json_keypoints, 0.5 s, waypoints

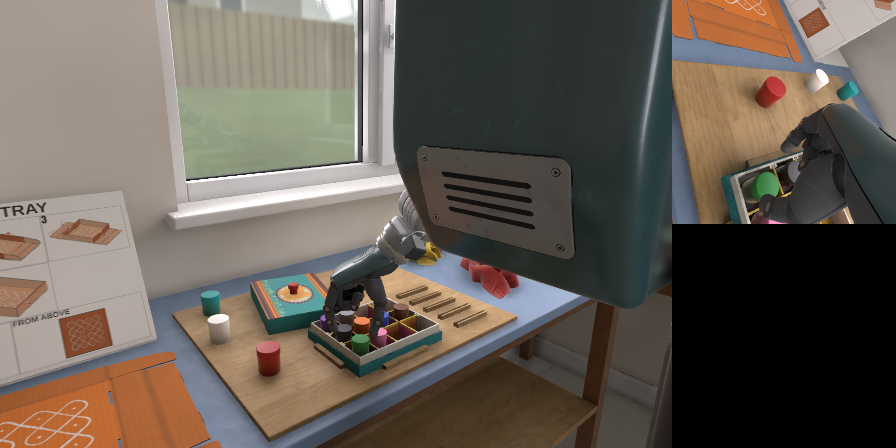R 377 -60 77, 2 2 -100, 71 70 3, 31, tips 15 15 124, 15 78 126, 7 43 69, -10 40 60, -22 40 55. Base. Camera -124 330 422, 79 -56 -26, -58 -81 -1
{"arm": {"points": [374.7, -62.9, 197.1, 358.9, -77.9, 76.4, 395.2, -42.1, 77.9], "thumb": [14.9, 14.7, 124.5], "index": [14.8, 78.5, 126.0], "middle": [6.8, 43.0, 68.9], "ring": [-9.7, 40.3, 60.2], "little": [-21.9, 40.5, 54.5]}, "base": [0.0, 0.0, 0.000]}

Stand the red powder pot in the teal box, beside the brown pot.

{"arm": {"points": [435.9, 46.0, 210.6, 418.4, 29.0, 90.3, 455.5, 65.6, 91.0], "index": [14.8, 79.3, 125.0], "middle": [5.8, 44.0, 73.9], "ring": [-9.7, 39.7, 65.4], "little": [-21.9, 40.5, 57.5]}}
